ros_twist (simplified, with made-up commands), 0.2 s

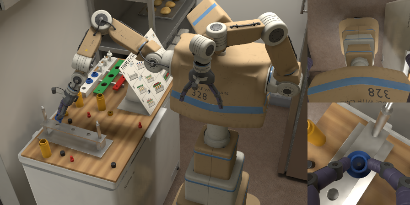R 239 -708 153, 27 -48 -84, -87 -49 0, 20, tips 0 -18 146, 0 18 146. L 284 -9 434, 0 0 -100, 0 -100 0, 126, tips 0 75 146, 0 -74 147. Base. Camera 1434 300 1390, -72 -31 -63, -36 93 -5

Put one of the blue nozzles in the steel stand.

right_twist: {linear: {x: 0.025, y: -0.057, z: -0.042}, angular: {x: 0.00, y: 0.00, z: 0.00}}
right_gripper: {position: 0.005}
right_thumb: {thumb_x: 0.000, thumb_y: 0.000, thumb_z: 0.000}
right_index: {index_x: 0.000, index_y: 0.000, index_z: 0.000}
left_twist: {linear: {x: 0.001, y: -0.002, z: 0.000}, angular: {x: 0.00, y: 0.00, z: 0.00}}
left_gripper: {position: 0.126}
left_thumb: {thumb_x: 0.000, thumb_y: 0.000, thumb_z: 0.000}
left_index: {index_x: 0.000, index_y: 0.000, index_z: 0.000}
cmd_vel: {linear: {x: 0.000, y: 0.000}, angular: {z: 0.00}}
